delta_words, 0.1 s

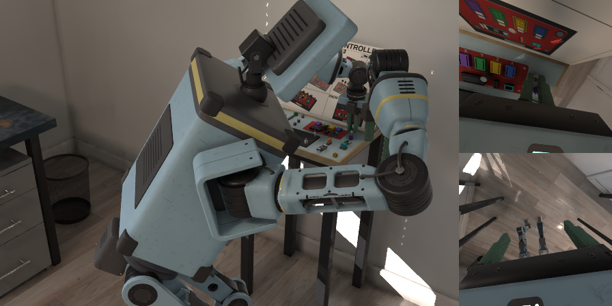R 351 655 1216, 0 100 0, 12 0 -99, 110. L 433 912 1835, 0 100 0, 84 0 -54, 11. Base. Camera 1757, 0 48 88, 100 0 0

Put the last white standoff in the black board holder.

R right 0 L left 46 up 11 near 8 tipaway 0 close 4 B500500500
